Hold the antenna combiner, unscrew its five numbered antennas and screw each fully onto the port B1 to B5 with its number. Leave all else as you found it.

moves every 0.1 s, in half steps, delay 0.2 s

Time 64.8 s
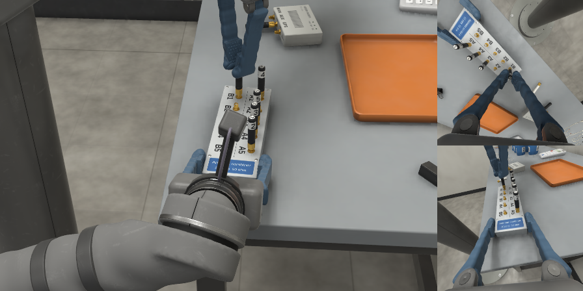C539 R501645420513542590599500485069e411639364 L504632456499600500470499595008e538572532

L500500500498642499500
L500500500500642500500
L500500500500642500500
L500500500500642500500
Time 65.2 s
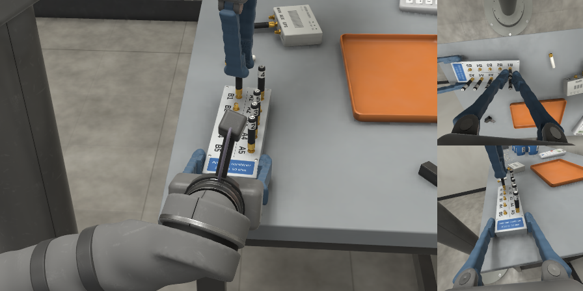C539 R501645420513542590599500485069e411639364 L504632456500600500553500585008e539564532

L500500500500642500500
L500500500500642500500
L500500500500642500500
L500500500500642500500
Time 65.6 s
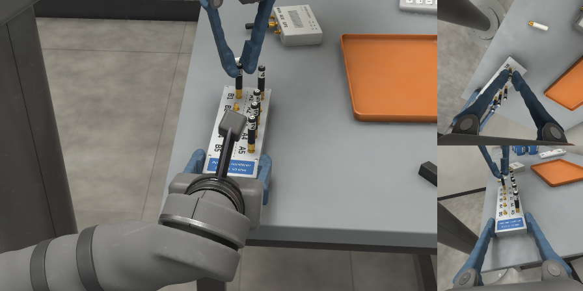C539 R501645420513542590599500485069e411639364 L504632456500600500599500516008e539557531

L500500500500642500500
L500500500500642500500
L500500500500642500500
L500500500500642500500
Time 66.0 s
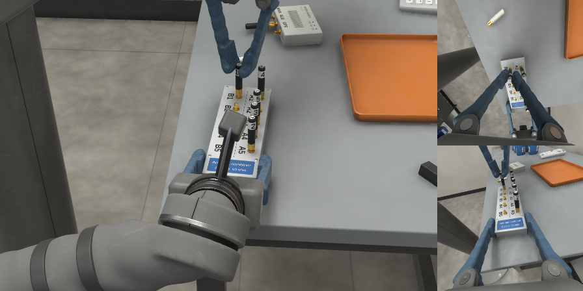C539 R501645420513542590599500485069e411639364 L504632456500600500569500428008e538550530

L500500500500642500500
L500500500500642500500
L500500500500642500500
L500500500500642500500
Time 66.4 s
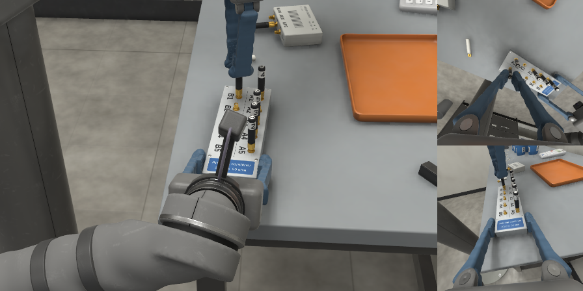C539 R501645420513542590599500485069e411639364 L504632456500600500491500400008e538544529

L500500500500640500500
L500500500500604500500
L500500500500558500500
hold
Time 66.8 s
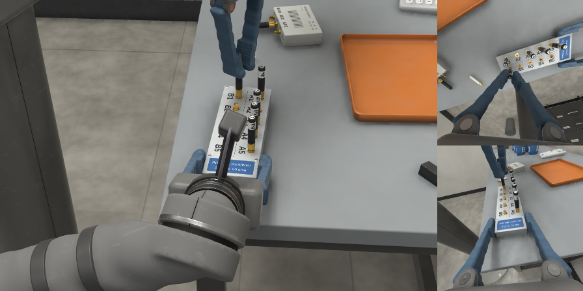C539 R501645420513542590599500485069e411639364 L504632456500600500429500430008e536538527

hold
hold
L500500500500500500510
L500500500500500500505
hold
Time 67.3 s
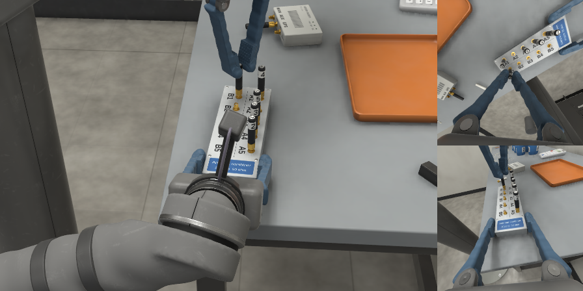C539 R501645420513542590599500485069e411639364 L504632456500600500423500436008e536538527

hold
hold
hold
L500500500500496500500
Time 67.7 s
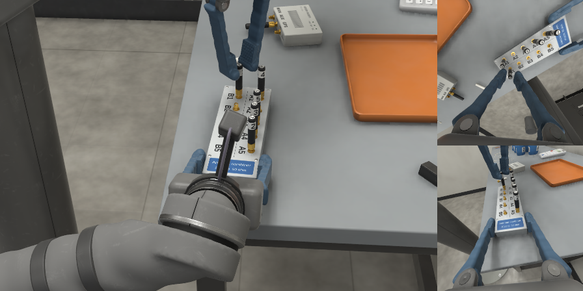C539 R501645420513542590599500485069e411639364 L504632456500600500423500436017e536538527

L500500500500460500500
L500500500500414500500
L500500500500378500500
L500500500500364500500
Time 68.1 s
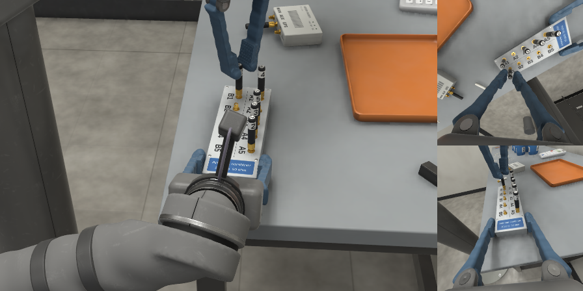C539 R501645420513542590599500485069e411639364 L504632456500600500438500422013e537539528

L500500500500360500500
L500500500500358500500
L500500500501358498500
L500500500501358498500
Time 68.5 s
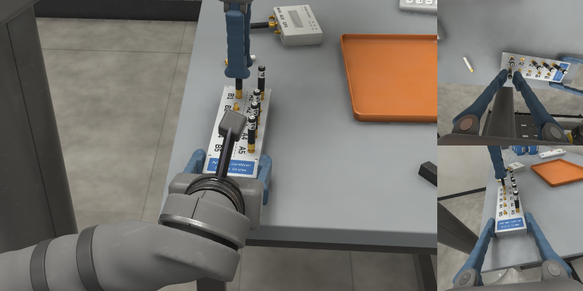C539 R501645420513542590599500485069e411639364 L504632456500600500505500400013e538545529

L500500500500358500500
L500500500500358500500
L500500500500358500500
L500500500501358498500
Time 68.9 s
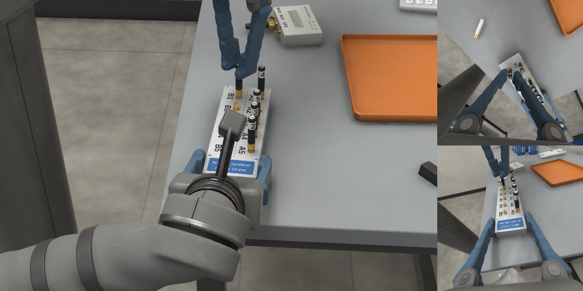C539 R501645420513542590599500485069e411639364 L504632456500600500579500439013e538552531

L500500500500358500500e502534504
L500500500500358500500
L500500500498358499500
L500500500501358498500
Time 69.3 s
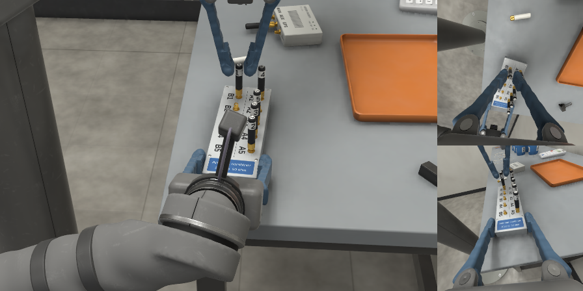C539 R501645420513542590599500485069e411639364 L504632456499600500595500530013e539558532

L500502500501358498500
L500502500500356500500
L500502500500358500500
L500500500500358500500
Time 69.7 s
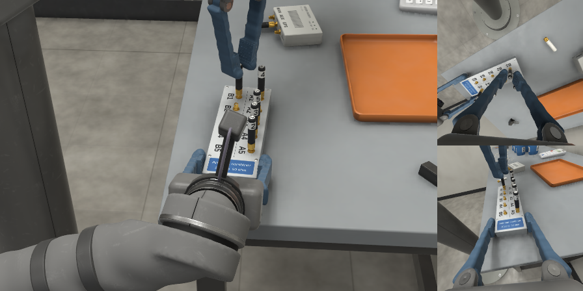C539 R501645420513542590599500485069e411639364 L504632456500600500549500587013e539566532

L500500500501358498500
L500500500501358498500
L500500500500358500500
L500500500500360500500
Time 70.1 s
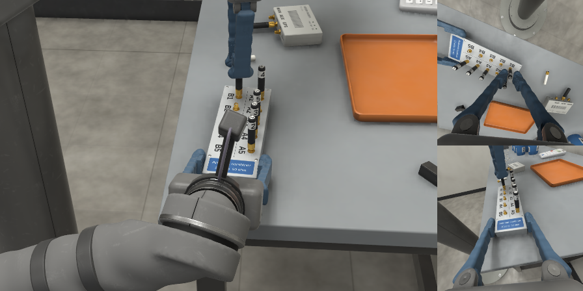C539 R501645420513542590599500485069e411639364 L504632456500600500456500590013e538574532

L500500500500396500500
L500500500500444500500
L500500500500480500500
hold
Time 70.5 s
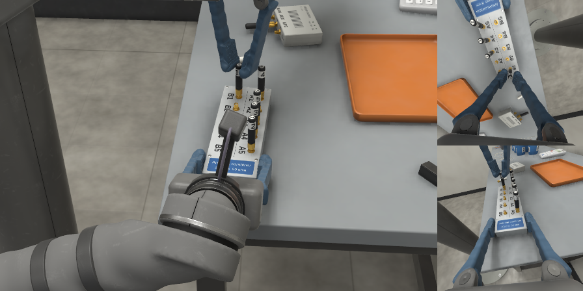C539 R501645420513542590599500485069e411639364 L504632456500600500411500546013e537580532

hold
L500500500500502500487
hold
hold
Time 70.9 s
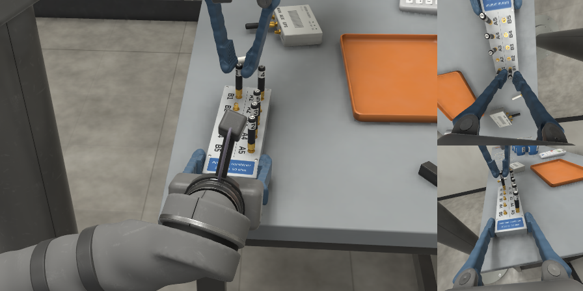C539 R501645420513542590599500485069e411639364 L504632456500600500409500542013e537581532

hold
hold
hold
L500500500500502500500
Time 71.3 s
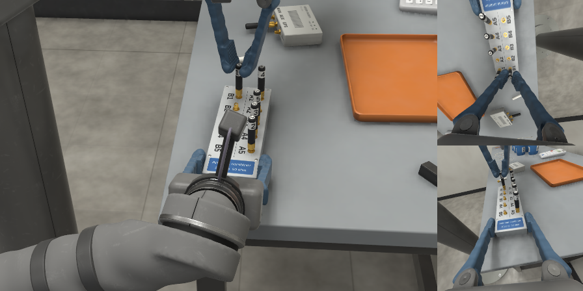C539 R501645420513542590599500485069e411639364 L504632456500600500410500543008e537581532

L500500500500536500500
L500500500500580500500
L500500500500614500500
L500500500500628500500
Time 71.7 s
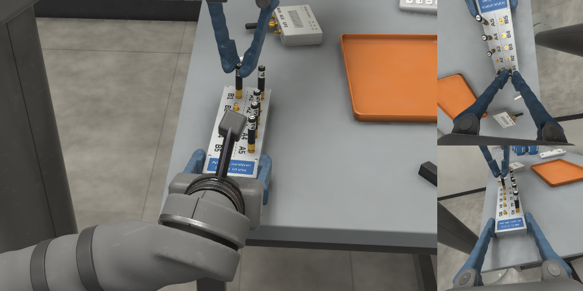C539 R501645420513542590599500485069e411639364 L504632456500600500419500559008e537579532

L500500500500632500500
L500500500500634500500
L500500500500634500500
L500500500500634500500
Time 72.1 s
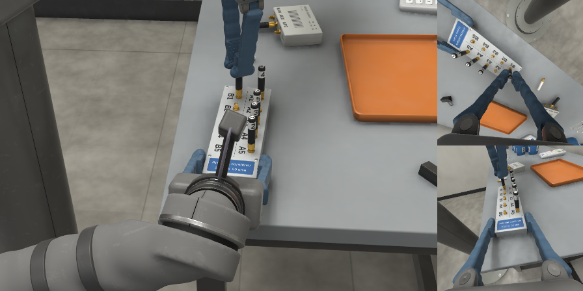C539 R501645420513542590599500485069e411639364 L504632456500600500485500599008e538571532

L500500500500634500500
L500500500500634500500
L500500500500632500500
L500500500500632500500
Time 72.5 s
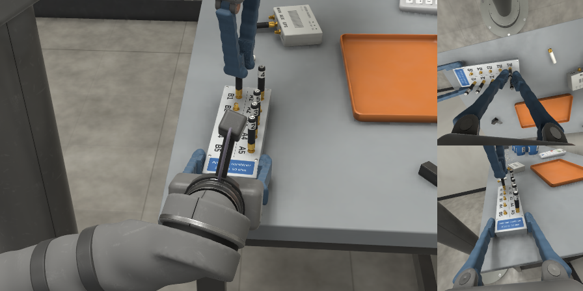C539 R501645420513542590599500485069e411639364 L504632456500600500561500579008e539563532

L500500500500632500500
L500500500500634500500
L500500500500634500500
L500500500499634502500
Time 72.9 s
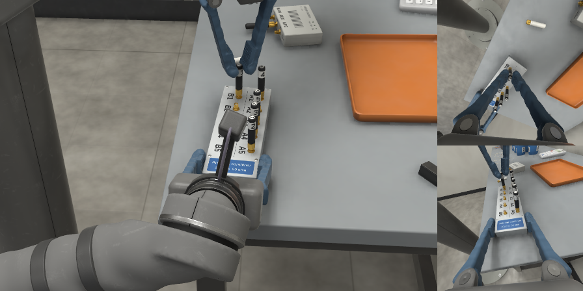C539 R501645420513542590599500485069e411639364 L504632456500600501599500511008e539556531

L500500500499634502500
L500500500499634502500
L500500500500634500500
L500500500500632500500
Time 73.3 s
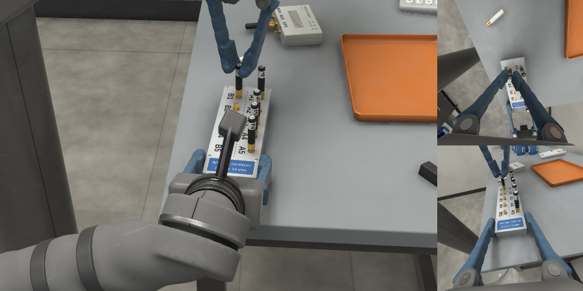C539 R501645420513542590599500485069e411639364 L504632456500600500570500428008e538550530

L500500500500626500500
L500500500500618500500
L500500500500608500500
L500500500500596500500
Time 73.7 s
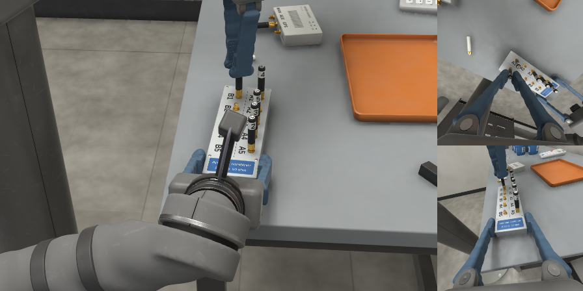C539 R501645420513542590599500485069e411639364 L504632456500600500510500401008e538544529

L500500500500586500500
L500500500500576500500
L500500500500570500500
L500500500500562500500
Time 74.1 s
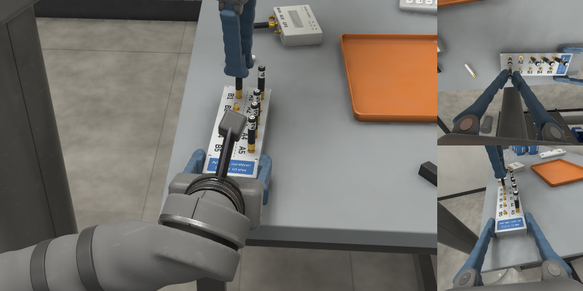C539 R501645420513542590599500485069e411639364 L503632456500600500457500410008e537541528

L500500500500556500500
L500500500500550500500
L500500500500536500500
hold
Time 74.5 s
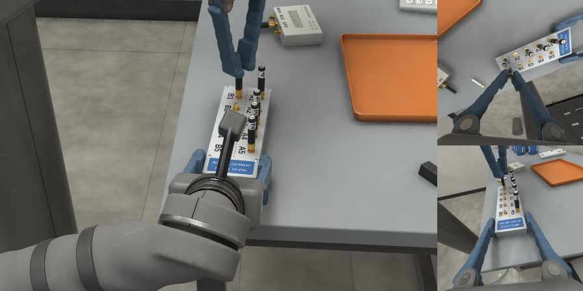C539 R501645420513542590599500485069e411639364 L504632456500600500429500430008e536538527

hold
L500500500500502500500
hold
hold
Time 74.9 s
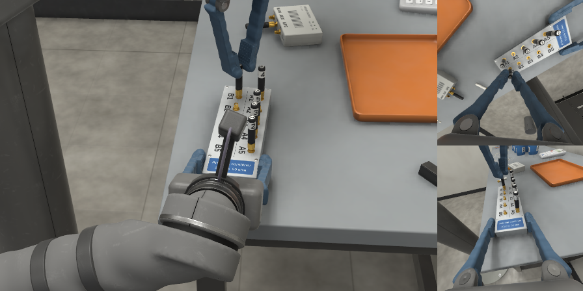C539 R501645420513542590599500485069e411639364 L504632456500600500423500436008e536538527

L500500500500500500510
L500500500500500500506
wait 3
L500490500
L501476498
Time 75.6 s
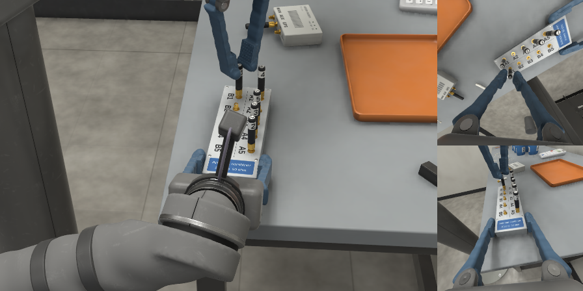C539 R501645420513542590599500485069e411639364 L504632456500600500423500436015e536538527

L500464493
L501460486
L503468467
L507482445
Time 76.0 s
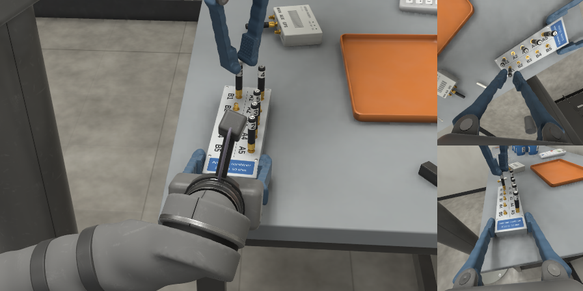C539 R501645420513542590599500485069e411639364 L504628456500600500423500436015e535535527

L508494423
L509498409
L510500402
L510500402
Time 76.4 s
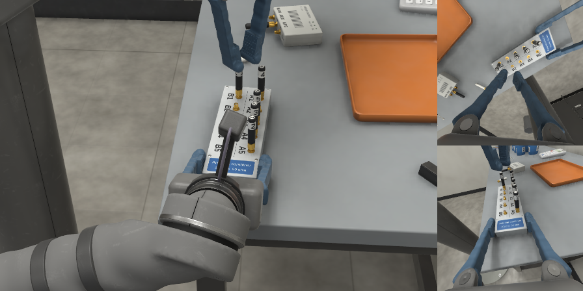C539 R501645420513542590599500485069e411639364 L505625446500600501423500436015e536534516

L507504415
L507510432
L506522456
L504532475
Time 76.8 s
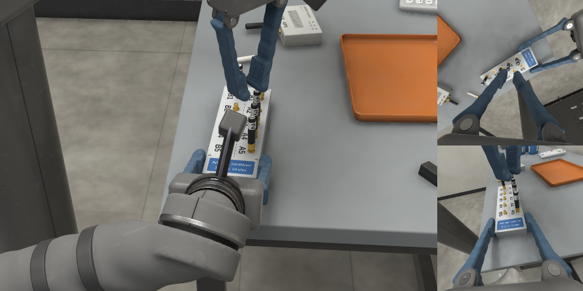C539 R501645420513542590599500485069e411639364 L506625430500600501423501436015e535535502

L502536491
L501532498
L500522500
hold
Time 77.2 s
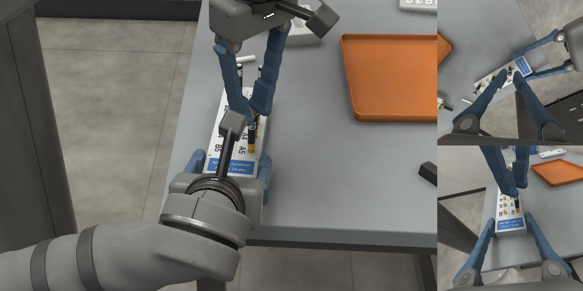C539 R501645420513542590599500485069e411639364 L507631425500600501423500436015e535538499

hold
hold
L502500501500500500486
hold
hold
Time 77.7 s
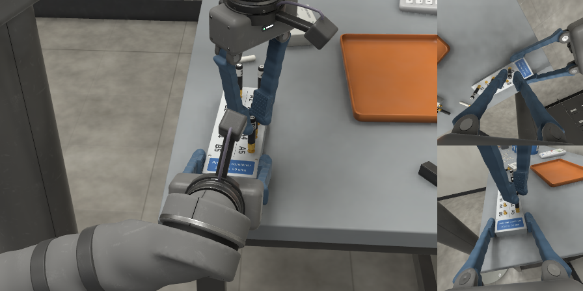C539 R501645420513542590599500485069e411639364 L507633425500600500423500436015e535539498

L500498500500498500500
L500498500500490500500
L500498500500480500500
L500498500500468500500
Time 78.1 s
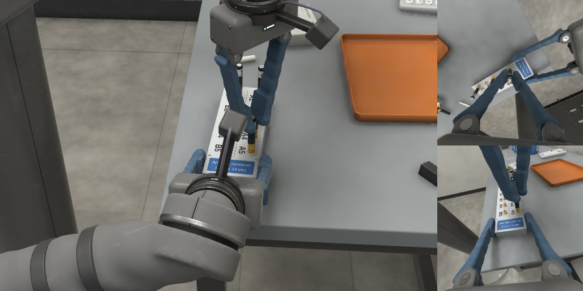C539 R501645420513542590599500485069e411639364 L507633426500600500425500434008e535539499

L500498500500458500500
L500498500500448500500
L500498500500438500500
L500498500500422500500
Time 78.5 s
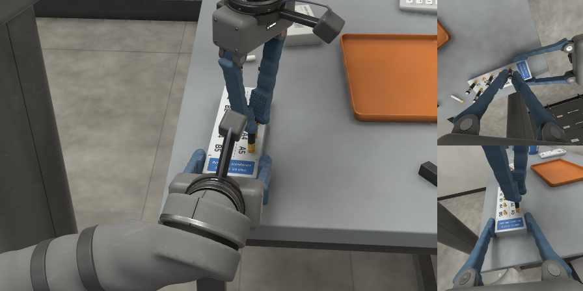C539 R501645420513542590599500485069e411639364 L507633426500600501444500417008e536540499

L500498500500406500500
L500498500500386500500
L500498500500370500500
L500498500501358498500
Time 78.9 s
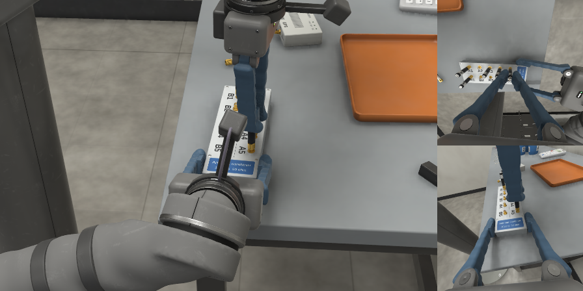C539 R501645420513542590599500485069e411639364 L507633426500600500490500400008e536543500

L500498503501354498500
L500498503501354498500
L500498503500354500500
L500498500500354500500
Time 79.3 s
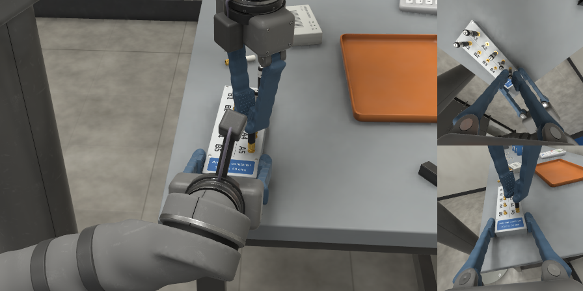C539 R501645421513542590599500485069e411639364 L507633426500600500576500436008e537548501

L500498500500354500500
L499498502500354500500
L499498502500354500500
L499498502500354500500
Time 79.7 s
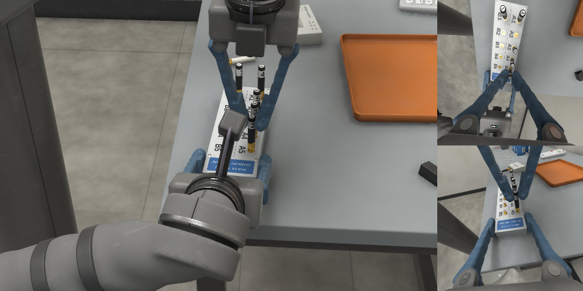C539 R501645421513542590599500485069e411639364 L507633425500600500598500518008e538554502

L499498502500354500500
L499498502500354500500
L499498502500354500500
L499498502500356500500
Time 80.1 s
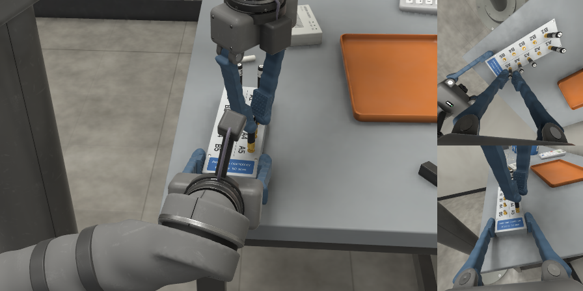C539 R501645421514542590599500485069e411639364 L507632426500600500558500582008e539561503

L499498502502356501500
L498498499502354501500
L498498499500354500500e494554498
L498498499500354500500
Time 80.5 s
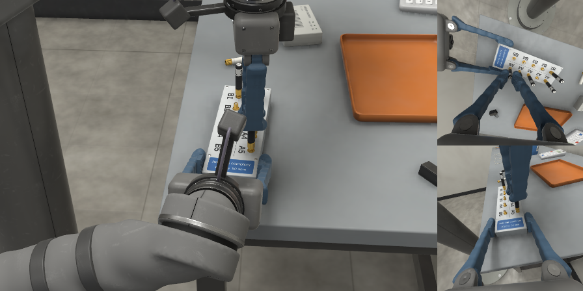C539 R501645421514542590599500485069e411639364 L507632426500600500474500597008e538568503

L497498500500362500500
R500500500 L500498500500404500500
L500498500500450500500
hold
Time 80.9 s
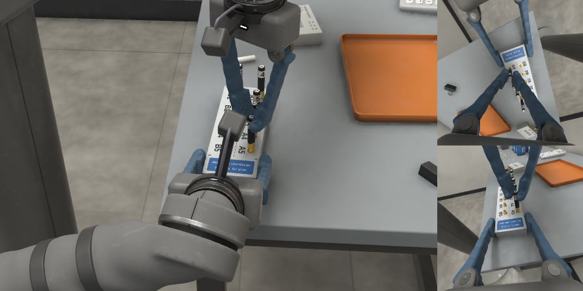C539 R501645420514542590599500485069e411639364 L507632426500600500413500549008e537577503

hold
hold
hold
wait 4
L498496499500500500510
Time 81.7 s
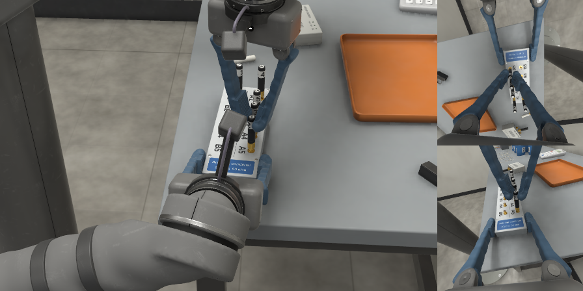C539 R501645420513542590599500485069e411639364 L507632426500600500410500543008e537578503

L498496499500500500505
hold
L500498500
hold
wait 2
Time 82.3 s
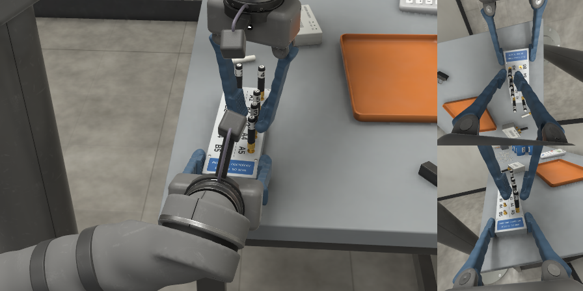C539 R501645420513542590599500485069e411639364 L507632426500600500410500543014e537577502

hold
L500500500500526500500
L500500500500574500500
L500500500500616500500
L499500502500638500500
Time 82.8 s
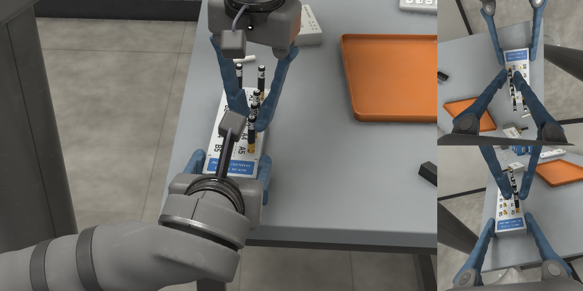C539 R501645420513542590599500485069e411639364 L507632426500600500413500550014e538576503

L500498500499644502500
L500498500499646502500
L500500500500646500500
L502500501500646500500
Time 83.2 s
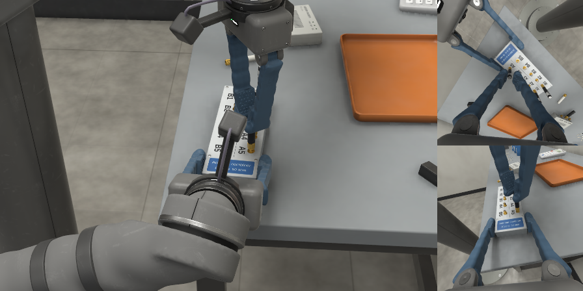C539 R501645420513542590599501485069e411639364 L506632426500600500477500597014e539567503

L500500500500646500500
L500498500500646500500
L500500500500646500500
L500500500500646500500e497466498
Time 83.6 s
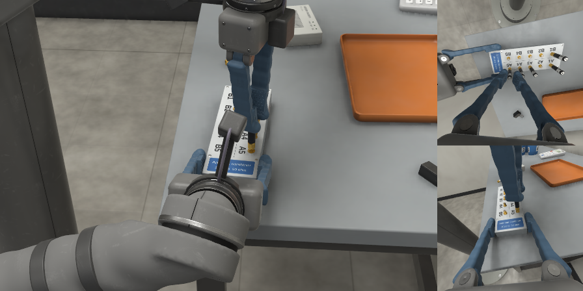C539 R501645420514542590599500485069e411639364 L507632426500600500560500580013e539558502

L500500500500646503500
L500500500500646503500
L500500500500646500500
L500500500500646500500
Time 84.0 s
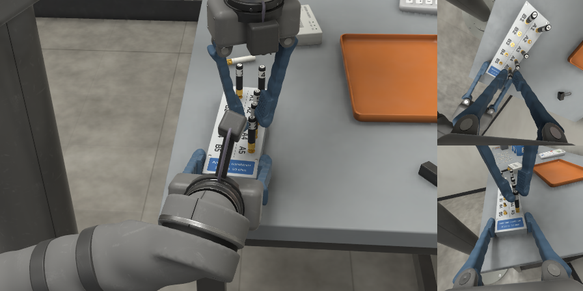C539 R501645420514542590599500485069e411639364 L507632426500600500600500504014e538552501

L500498500500646500500
L500498500499646502500
L500500500499646502500
L499500502500646500500
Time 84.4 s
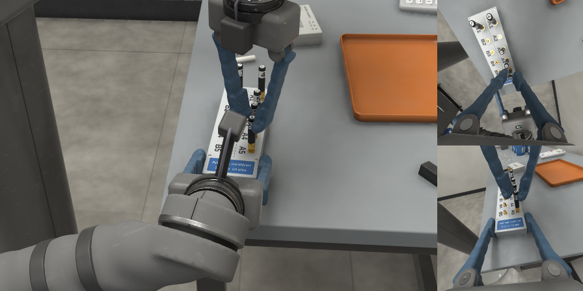C539 R501645420514542590599500485069e411639364 L507632426500600500567500426014e537546500

L500500500500646500500
L502500501500646500500
L500500500500646500500
L500500500500646500500
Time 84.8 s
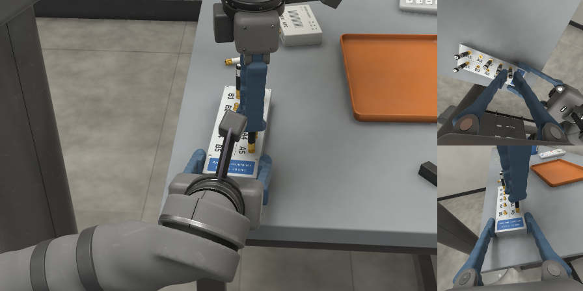C539 R501645420514542590599500485069e411639364 L507632426500600500485500401014e536540500

L500498500500618500500
L503500500500572500500
L500500500
hold
